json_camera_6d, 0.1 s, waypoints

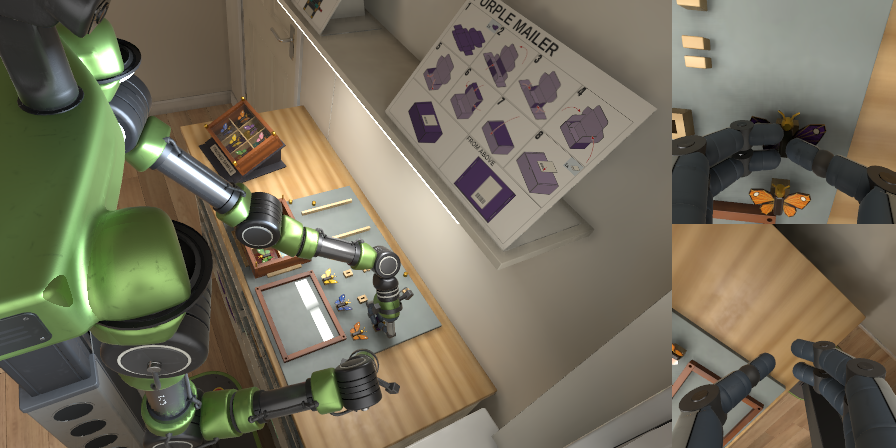R 40 385 1029, -11 65 75, -33 69 -64, 14, tips 0 -16 146, 12 15 147, -12 15 147. L 124 291 1304, -13 63 77, 42 73 -53, 3, tips 0 10 129, 12 -9 130, -12 -9 131. Base. Camera 1982, 11 -65 -75
{"right": {"position": [0.040, 0.385, 1.029], "rotation": [0.937, 0.319, -0.142, -0.332, 0.689, -0.644], "gripper": 0.014, "thumb": [0.000, -0.016, 0.146], "index": [0.012, 0.015, 0.147], "middle": [-0.012, 0.015, 0.147]}, "left": {"position": [0.124, 0.291, 1.304], "rotation": [0.899, -0.256, 0.357, 0.421, 0.734, -0.533], "gripper": 0.003, "thumb": [0.000, 0.010, 0.129], "index": [0.012, -0.009, 0.130], "middle": [-0.012, -0.009, 0.131]}, "base": [0.000, 0.000, 0.000]}

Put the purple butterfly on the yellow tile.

{"right": {"position": [0.040, 0.385, 1.029], "rotation": [0.938, 0.316, -0.144, -0.331, 0.689, -0.645], "gripper": 0.014, "thumb": [0.000, -0.016, 0.146], "index": [0.012, 0.014, 0.147], "middle": [-0.012, 0.014, 0.147]}, "left": {"position": [0.122, 0.292, 1.305], "rotation": [0.898, -0.253, 0.359, 0.420, 0.735, -0.533], "gripper": 0.000, "thumb": [0.000, 0.007, 0.128], "index": [0.012, -0.007, 0.129], "middle": [-0.012, -0.008, 0.129]}, "base": [0.000, 0.000, 0.000]}
